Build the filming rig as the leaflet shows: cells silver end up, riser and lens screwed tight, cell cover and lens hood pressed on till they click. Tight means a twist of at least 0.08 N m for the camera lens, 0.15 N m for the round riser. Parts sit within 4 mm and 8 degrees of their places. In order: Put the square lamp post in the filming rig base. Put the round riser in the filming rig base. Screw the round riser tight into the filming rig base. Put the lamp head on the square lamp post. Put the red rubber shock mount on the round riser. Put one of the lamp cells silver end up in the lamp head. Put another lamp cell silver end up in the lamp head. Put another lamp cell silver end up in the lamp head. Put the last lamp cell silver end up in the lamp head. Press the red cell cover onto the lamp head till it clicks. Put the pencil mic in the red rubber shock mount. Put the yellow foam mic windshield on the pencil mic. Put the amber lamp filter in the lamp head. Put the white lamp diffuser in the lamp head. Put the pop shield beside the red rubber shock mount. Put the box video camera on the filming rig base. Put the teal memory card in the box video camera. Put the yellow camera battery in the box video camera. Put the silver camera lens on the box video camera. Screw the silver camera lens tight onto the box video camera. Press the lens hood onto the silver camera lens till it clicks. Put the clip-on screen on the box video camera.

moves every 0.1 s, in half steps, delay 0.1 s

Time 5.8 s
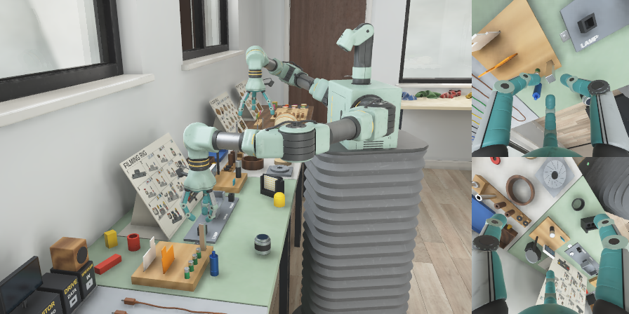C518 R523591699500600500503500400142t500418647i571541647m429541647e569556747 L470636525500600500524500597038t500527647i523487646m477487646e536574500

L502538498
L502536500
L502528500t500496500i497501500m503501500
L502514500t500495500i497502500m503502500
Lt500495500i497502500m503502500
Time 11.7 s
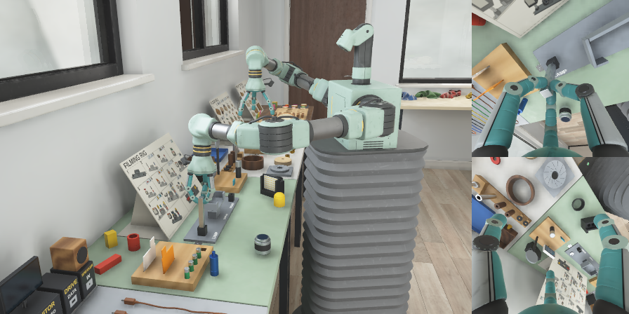C518 R522591700500600500503500400142t500418647i571541647m429541647e569556747 L468636558495599488525513596009t500508645i513494645m487494645e525574519

hold
hold
L502508498
L502518498
L502526498500500498500i482505490
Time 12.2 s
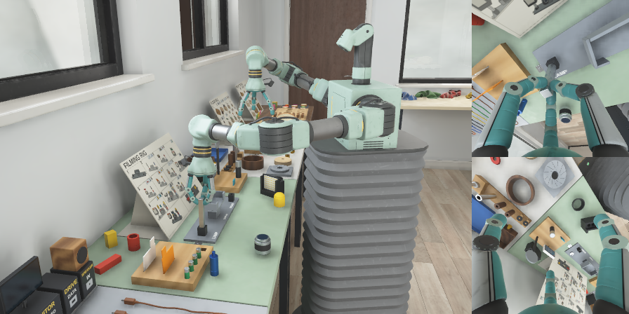C518 R523591700500600500503500400142t500418647i571541647m429541647e569556747 L468639558495599488525513596009t500508645i513494645m487494645e525576519

L502524498
L502520500t499495498
L504514500502500500500t500496498i487504493m513504494
Lt500499499i495501498m504501498
Lt500501500i501500500m499500500
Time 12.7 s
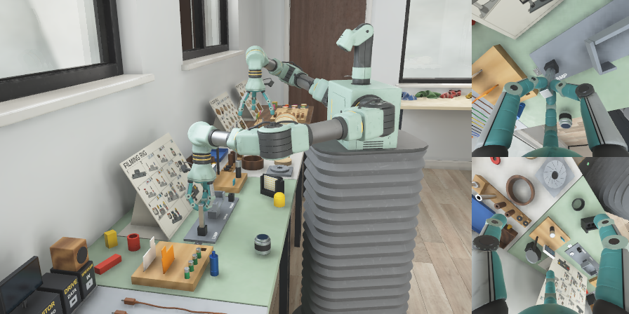C518 R523591700500600500503500400142t500418647i571541647m429541647e569556747 L468643558496599489525512596010t500508645i514493645m486494645e525578520

Lt500502500i502499500m498499500
Lt500504500i502498500m498498500
Lt500505500i503498500m497498500
Lt500512501i507495500m493495500
Lt500511502i505496501m494496501
